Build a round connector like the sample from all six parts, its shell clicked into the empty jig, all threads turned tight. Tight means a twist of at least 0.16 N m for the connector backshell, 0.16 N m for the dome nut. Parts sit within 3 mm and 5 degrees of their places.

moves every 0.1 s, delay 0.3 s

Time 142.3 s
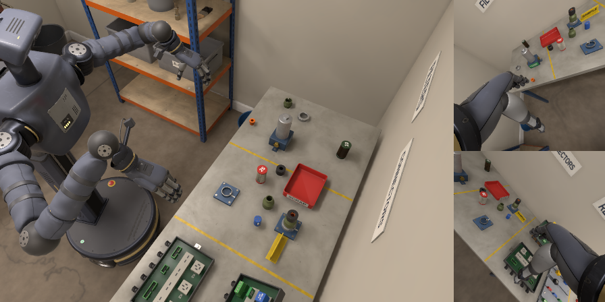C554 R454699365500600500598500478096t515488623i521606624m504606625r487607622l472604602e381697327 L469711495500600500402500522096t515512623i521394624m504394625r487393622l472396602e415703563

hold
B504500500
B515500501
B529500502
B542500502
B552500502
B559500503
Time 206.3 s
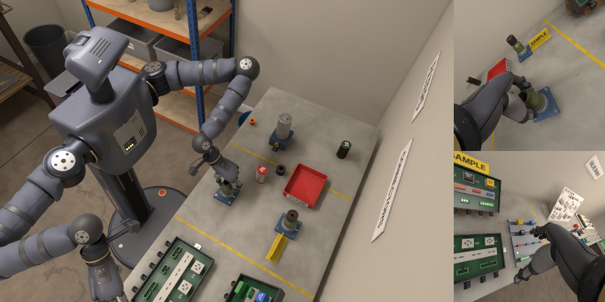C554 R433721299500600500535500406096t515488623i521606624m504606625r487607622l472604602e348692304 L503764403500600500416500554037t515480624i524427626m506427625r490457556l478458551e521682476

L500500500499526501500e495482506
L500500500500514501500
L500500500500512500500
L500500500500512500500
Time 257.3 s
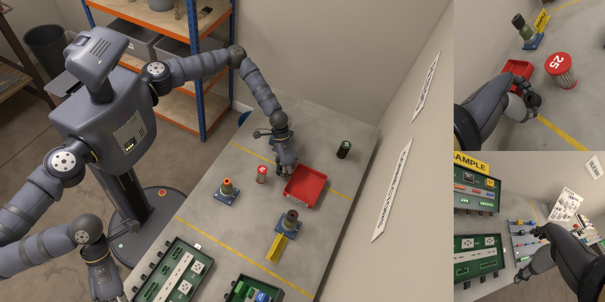C554 R433721299500600500535500406096t515488623i521606624m504606625r487607622l472604602e348692304 L560774429500600500462500593035t515477624i524428625m506427625r490460566l479461559e512698515

Lr500500497
Lr500500497l500500498
Lt502479494r500500497l500500498
hold
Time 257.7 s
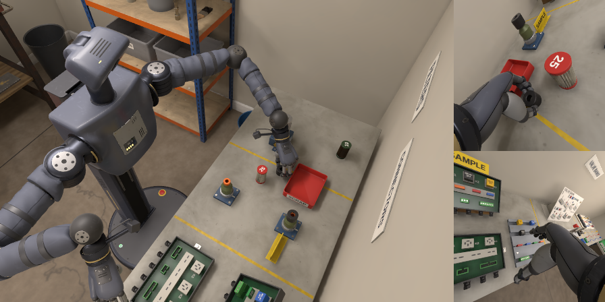C554 R433721299500600500535500406096t515488623i521606624m504606625r487607622l472604602e348692304 L560774430500600500462500593031t516474623i524428625m506428624r490460562l479461556e512698515

L500495500r500499497l500499498
L500487500
L500475500500496500500
L498465499500490500500r499499499l500499499
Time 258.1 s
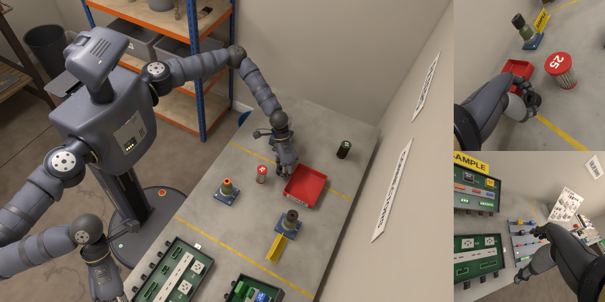C554 R433721299500600500535500406096t515488623i521606624m504606625r487607622l472604602e348692304 L560774429500600500462500593031t515474623i524429625m507428625r491460559l479460554e512698515

L492460496500482500500
L486459494500475501500
L480464490500470501500t503479494r500498499l500499499
L475470487500467500500
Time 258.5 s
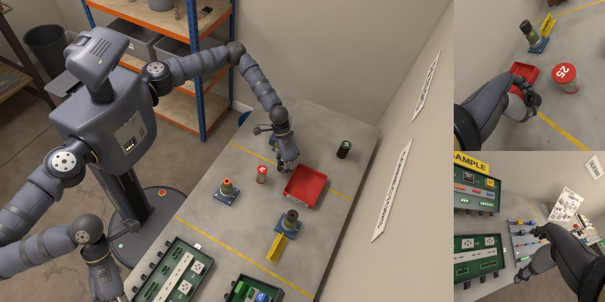C554 R434721299500600500535500406096t515488623i521606624m504606625r487607622l472604602e348692304 L560765429500600500456500590031t515474623i524428625m507428625r490459557l479459552e511695517

L469478484501465500500
L466485483500464500500
L464492482500463500500e518492461
L463496482500463500500e519491451
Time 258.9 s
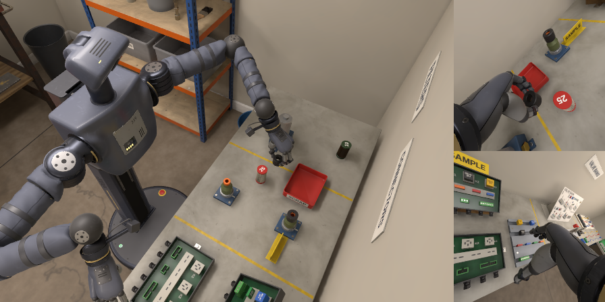C554 R433721299500600500535500406096t515488623i521606624m504606625r487607622l472604602e348692304 L551750426500600500424500565031t516474624i524428625m507428625r490457556l478458551e510689518

L462499481500463500500e518493441
L462500481501463501500e515496436
L461499480501463502500e510490433
L459500481501464502500e503480433
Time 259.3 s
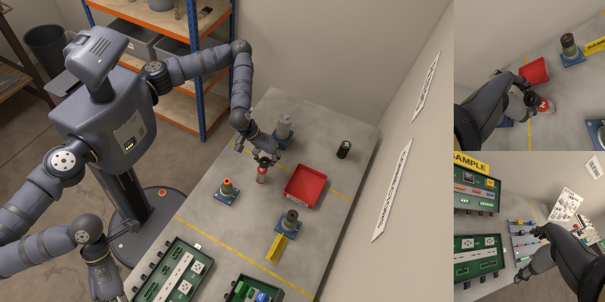C554 R433721299500600500535500406096t515488623i521606624m504606625r487607622l472604602e348692304 L536745419500600499401501517031t516474624i524428625m507428625r490457556l478458551e517686504

L460500482501467501500e496476436
L461500482501471501500e491478442
L465501484501477501500e489482452
L472503487501483501500e489485463
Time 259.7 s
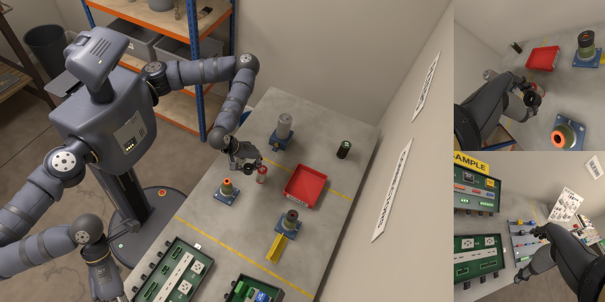C554 R434721299500600500535500406096t515488623i521606624m504606625r487607622l472604602e348692304 L520744411500600499407500464031t516474624i524428625m507428625r490457556l478458551e521681477

L481504491500489501500e491489475
L489505495500494501500e494494485
L495504498500497501500e496495492
L498502500e497493496
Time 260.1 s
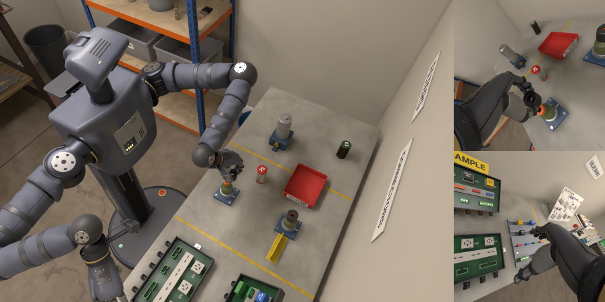C554 R433721299500600500535500406096t515488623i521606624m504606625r487607622l472604602e348692304 L506745404501600500425501434031t516474624i524428625m507428625r490457556l478458551e516673456

Le498494499
hold
hold
hold
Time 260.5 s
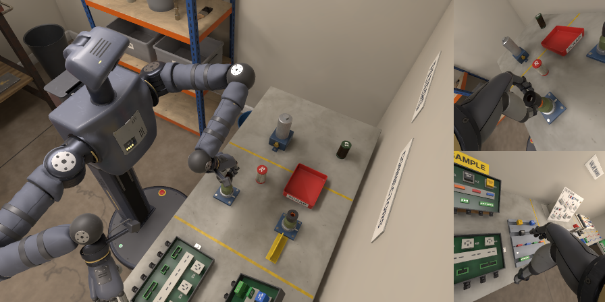C554 R434721299500600500535500406096t515488623i521606624m504606625r487607622l472604602e348692304 L503746403500600500429500430031t516474624i524428625m507428625r490457556l478458551e514670452

hold
L499501499
L498502499e497495496
L499504499e496492495
L500505499e496493495
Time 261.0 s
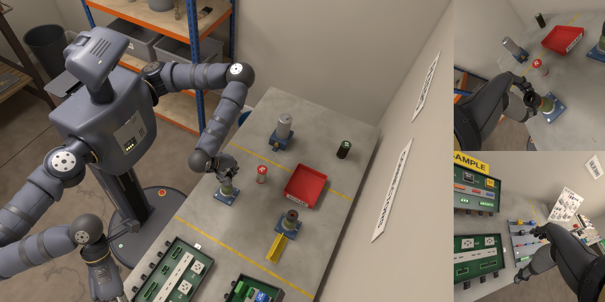C554 R433721299500600500535500406096t515488623i521606624m504606625r487607622l472604602e348692304 L503746403500600500429500430031t516474624i524428625m507428625r490457556l478458551e514669452

L500505500e498497497
L500505500
L500505501
L500506501
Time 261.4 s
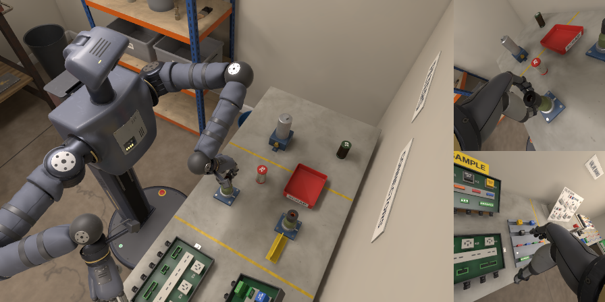C554 R433721299500600500535500406096t515488623i521606624m504606625r487607622l472604602e348692304 L502748402500600500429500430031t516474624i524428625m507428625r490457556l478458551e513667450

L499506500
L500505500
L500505500i498512497
L500506500
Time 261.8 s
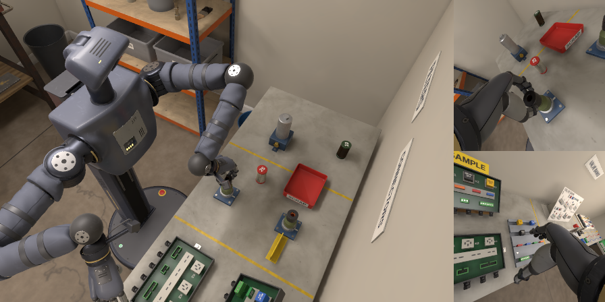C554 R433721299500600500535500406096t515488623i521606624m504606625r487607622l472604602e348692304 L502750403500600500429500430031t516474624i524428625m507428625r490457556l478458551e513668449

hold
hold
hold
L500502500500524500500
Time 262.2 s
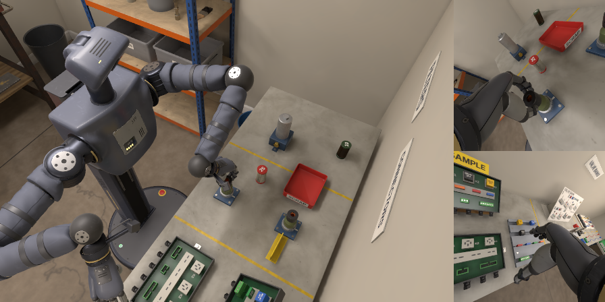C554 R433721299500600500535500406096t515488623i521606624m504606625r487607622l472604602e348692304 L503752403500600500429500430031t516474624i524428625m506428625r490457556l478458551e513669449

L499502501500548500500e502488519
L499501501499558500500t502480495i498511498m500509498
L500501501500558501500e505488540
L500501502500559501500
L500501502500559500500e504494557
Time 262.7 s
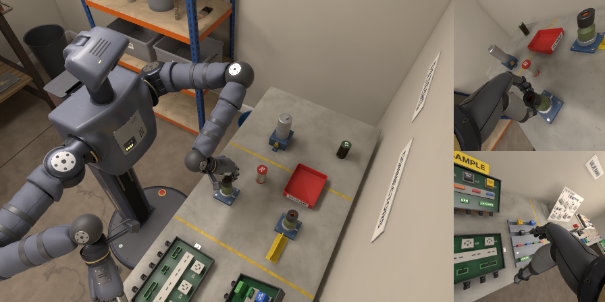C554 R433721299500600500535500406096t515488623i521606624m504606625r487607622l472604602e348692304 L502752403500600500410500457031t516474624i524428625m506428625r490457556l478458551e514667452

L500501502500559500500t501481494
L500502502500559500500e497498558
L501502502500556500500i499511497
L500502502500552500500e488480523
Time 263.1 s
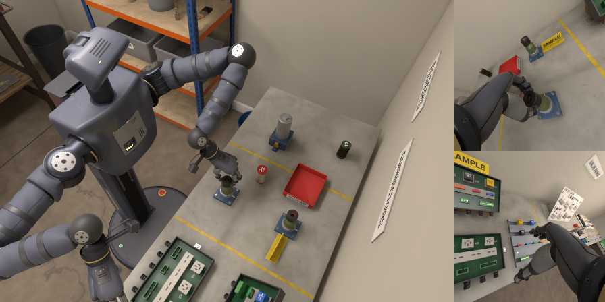C554 R433721299500600500535500406096t515488623i521606624m504606625r487607622l472604602e348692304 L502752403500600500408500539031t517474624i523428625m506428625r490457556l478458551e516663472

L500501501499541501500
L501501501500527501500e490479494
L501501501500519500500e497493498
L500501501500516500500e501501501
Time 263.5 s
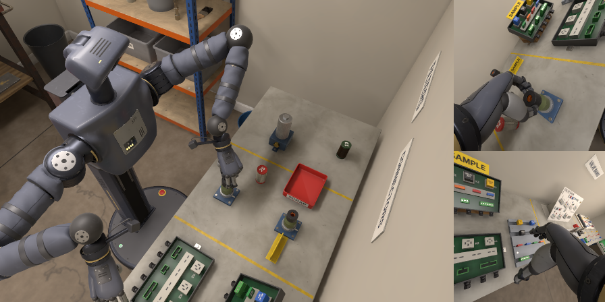C554 R433721299500600500535500406096t515488623i521606624m504606625r487607622l472604602e348692304 L503752404500600501465499594031t517474624i523428625m506428625r490457556l478458551e513658490

L501501501500515500500e503506504
L501501501500515500500e506515509
L500501501500516500500t500482495
L500501501500517500500e512542522
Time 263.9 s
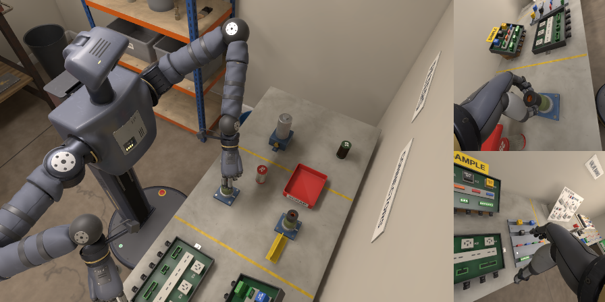C554 R433721299500600500535500406096t515488623i521606624m504606625r487607622l472604602e348692304 L503752404500600500497500600031t517474624i523428625m506428625r490457556l478458551e511654489

L501501501500524500500e513554521
L501501501500532500500e513561513
L501501501500537501500e511555502
L502501500500544500500
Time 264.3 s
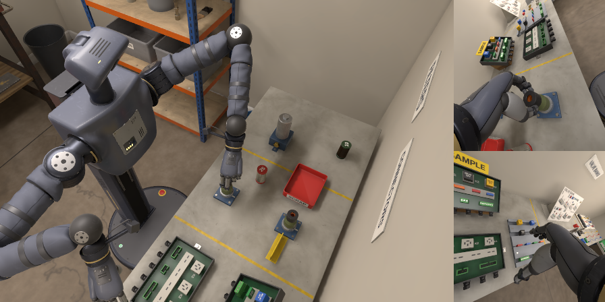C554 R433722299500600500535500406096t515488623i521606624m504606625r487607622l472604602e348692304 L503752404500600500520500598031t516474624i523428625m506428625r490457556l478458551e514664495

L502501500500553500500
L502501499501558500500
L501501499501559500500e506508448
L501501499500559500500
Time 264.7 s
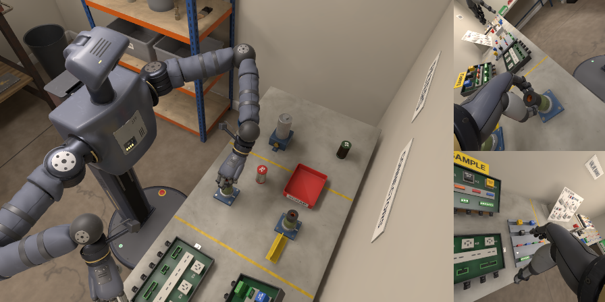C554 R433721299500600500535500406096t515488623i521606624m504606625r487607622l472604602e348692304 L503752403500600500567500574031t516474624i523428625m506428625r490457556l478458551e519685496

L501501499500557500500t500484496i499509498m500508498e499502447
L500501499500540499500t500493498i500504499m500503499
L500501500500518499500t500501500i500499500m500499500
L501501501500501499500t500502500i500498500m500498500
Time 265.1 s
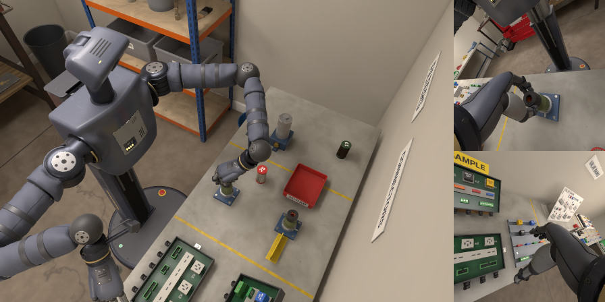C554 R433721299500600500535500406096t515488623i521606624m504606625r487607622l472604602e348692304 L504752403500600500600500498031t516474624i523428625m506428625r490457556l478458551e522691475

L501501501501492500500t499503500i500497500m500497500
Re500501500 L499501501500475500500t500503500i500497500m500497500e502499520
L498500501500455500500
L498499501500444500500t500503500i500501500m500499500r500501502l500501501e500497549
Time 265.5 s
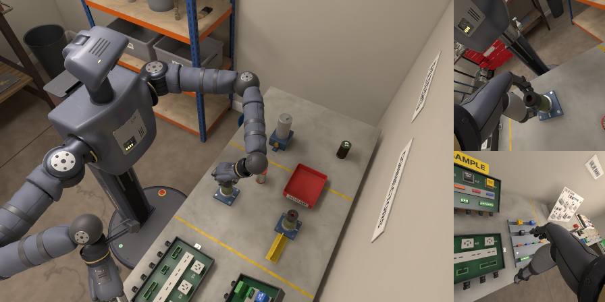C554 R433721299500600500535500406096t515488623i521606624m504606625r487607622l472604602e348692304 L504753403500600499593500464035t516476624i524426625m506427625r490457556l478458551e521691466

L499499501500442500500t499503500i500501500r500503504l501502505
L500499501499442500500r500502506l500501503e493488551
L500499500499443500500t499502500i500499500r500501504l501503504
L499498499499451500500l501502503
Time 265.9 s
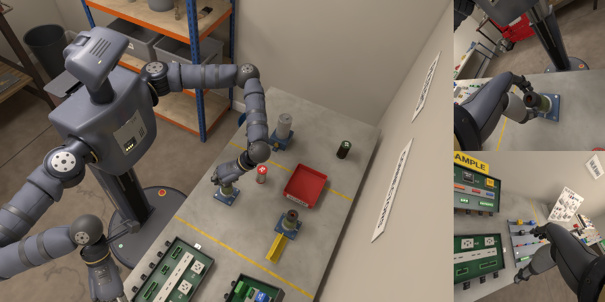C554 R433722299500600500535500406096t515488623i521606624m504606625r487607622l472604602e348692304 L503753403500600501598500519040t516479624i524424625m506424625r490457556l478458551e521690480

L499498499499461500500r500500502e492477519
L499499500499467500500r500500502
L500500500500469500500r500500502l500500502
L499500500500470500500r500500502e497488504
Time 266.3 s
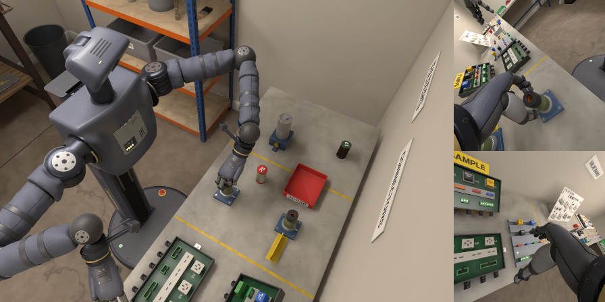C554 R433721299500600500535500406096t515488623i521606624m504606625r487607622l472604602e348692304 L503753403500600501555499583043t515482624i524424625m506424625r490459562l479461556e518685498

L499500500500471500500r500500502e500506506
L500500500500471500500r500500502l500499501e502520507
L501500500500469500500e503523503
L501500500500464500500
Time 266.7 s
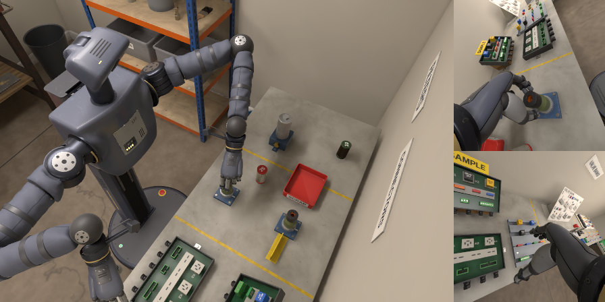C554 R433721299500600500535500406096t515488623i521606624m504606625r487607622l472604602e348692304 L503753403500600500512499599043t515482624i524424625m506424625r490459564l479462558e516676500

L501500499500459500500
L500499499500453499500
L500499499500447499500e511505453
L500500499500443500500
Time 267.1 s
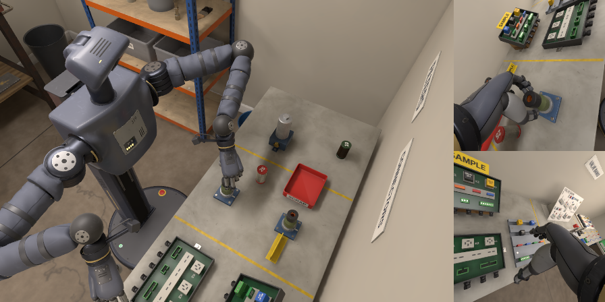C554 R434721299500600500535500406096t515488623i521606624m504606625r487607622l472604602e348692304 L503753403500600501466499594043t515482624i524424625m506424625r490459566l479461559e517684501

L500500499500442500500e505505437
L499501499501441500500e499492434
L499500500502441500500e492470436
L500499500502448499500e487460447
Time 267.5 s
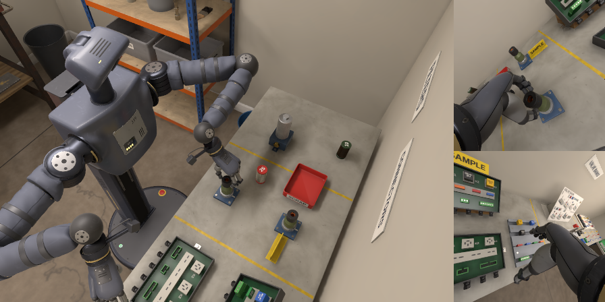C554 R433721299500600500535500406096t515488623i521606624m504606625r487607622l472604602e348692304 L503753403499600499411499546043t515482624i524424625m506424625r490459566l479461559e521688484

L500499500502463499500e487468464
L500500501501479500500t500496500i500504500m500505500e491481481
L501500501500490501500
L501500501500496501500i500504500m500505500
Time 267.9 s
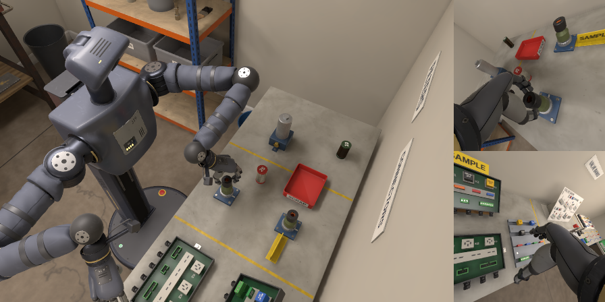C554 R434721299500600500535500406096t515488623i521606624m504606625r487607622l472604602e348692304 L503753403500600499406500466043t515482624i524424625m506424625r490459566l479461559e518679459

L500500501t500497500i500504500m500505500
Lt500502500i500504500m500505500
Li500504500m500501500
Lt500497500i499500500m500502499
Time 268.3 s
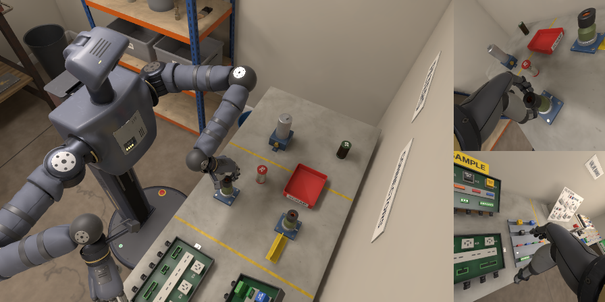C554 R433721299500600500535500406096t515488623i521606624m504606625r487607622l472604602e348692304 L503753403500600500415499447036t515479624i524428625m506428625r490459566l479461559e516674454

L499500500500509500500t501488498i499504499m500505498r500500498l500500499
L499500500500531500500t501484497i499506498m500507497r500500497l501500497
L500500500500549500500e504486531
L500500500500557500500t500485497i500508498m500509497r500500497
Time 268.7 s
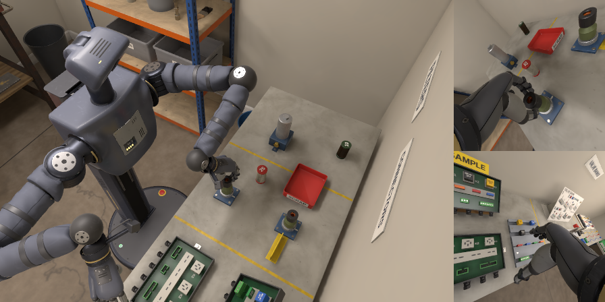C554 R434721299500600500535500406096t515488623i521606624m504606625r487607622l472604602e348692304 L503753403499600500415500447035t515480624i524430625m506430625r490459566l479461559e516674454

L500500500499558500500t500484497i500508499r500500497l501499498e503491551
L500500500499558500500t501482496i499509498m500510497l501500498
L500500500500558500500t501480495i499510498m500511497r500500497l500500498e498497561
L500500500500557500500l500500498
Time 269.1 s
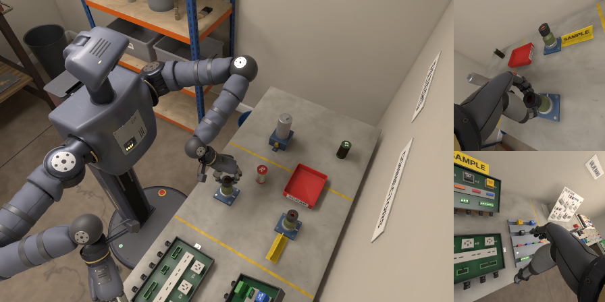C554 R433721299500600500535500406096t515488623i521606624m504606625r487607622l472604602e348692304 L503753403499600501400499506032t516477624i523430625m506431625r490459563l479461557e518670465

L500500501499552500500r500499497l500500498e490491538
L500500501499538500500l500499498
L500500500500526500500
L500500500500521501500t500481495r499499498l500499499
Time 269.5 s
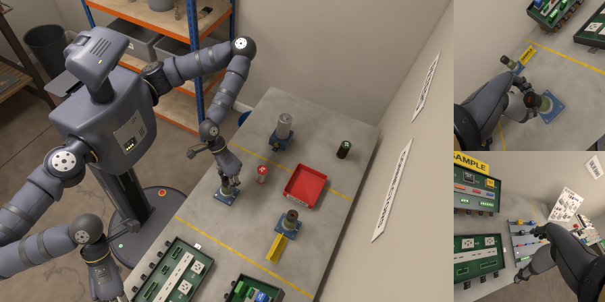C554 R434721299500600500535500406096t515488623i521606624m504606625r487607622l472604602e348692304 L503753403500600501439499579031t516477624i524431625m506431625r490459560l479461554e517669489

L499500500500521501500
L499500501500521500500
L500500501500519500500r500499499l500499499e492477483
L501500500500516500500e500500498
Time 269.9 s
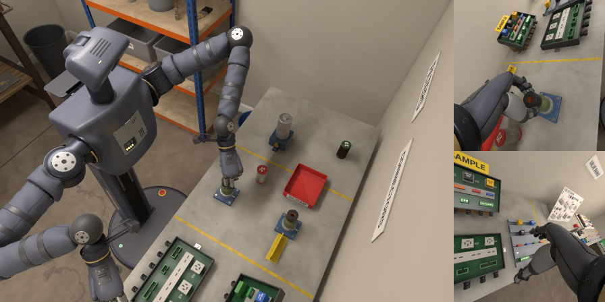C554 R433721299500600500535500406096t515488623i521606624m504606625r487607622l472604602e348692304 L503753403500600500481500598031t516477624i524431625m507431625r490458557l479460552e514662494

L500500500500514500500
L500500501500514500500
L500500501500515500500e511538519
L500500500500515500500e509536515
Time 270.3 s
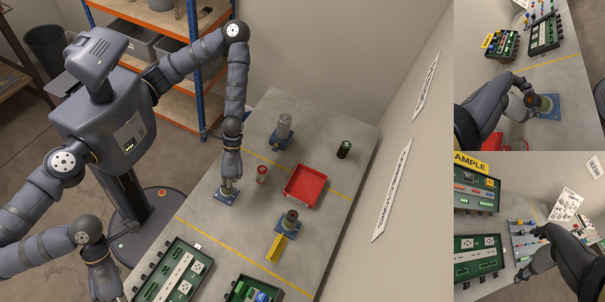C554 R433722299500600500535500406096t515488623i521606624m504606625r487607622l472604602e348692304 L503753403500600500508500600031t515477624i524431625m507431625r490457556l478458551e511655489

L500500501500514500500e507533510
L500500501500514500500
L500500501500521500500e506532502
L500500501500534500500
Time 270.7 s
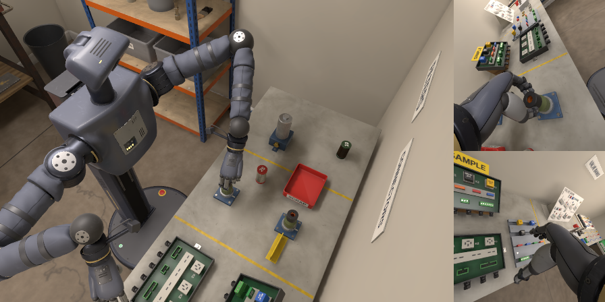C554 R434721299500600500535500406096t515488623i521606624m504606625r487607622l472604602e348692304 L503753403500600500528500596031t515477624i524431625m507431625r490457556l478458551e516670496

L501500501500545500500
L500501500500552500500
L500501500500556500500e508513453
Re500499500 L500500501500559500500
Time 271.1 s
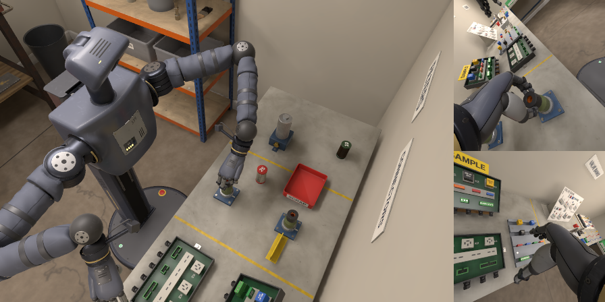C554 R433722299500600500535500406096t515488623i521606624m504606625r487607622l472604602e348692304 L503753403500600500558500581031t515477624i524431625m507431625r490457556l478458551e518683497

L500500501500559499500e501501448
L500500500500558499500e498499447
L500500500501555499500t501485496i499507498m499508497e495493454
L500500501501536500500t500495499i500503499m500503499
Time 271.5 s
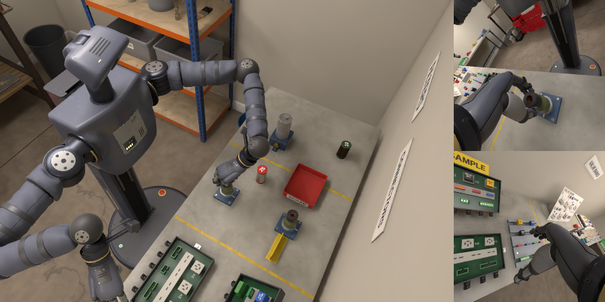C554 R434721299500600500535500406096t515488623i521606624m504606625r487607622l472604602e348692304 L503753403500600499599500514031t515477624i524431625m507431625r490457556l478458551e521689479

Lt500501500i500499500m500499500
L501500501500499500500t499502500i500498500m501497500
L501500501500490500500t499503500i500497500m500496500
L500500501500472499500t499504500i500496500m500496500e503499519
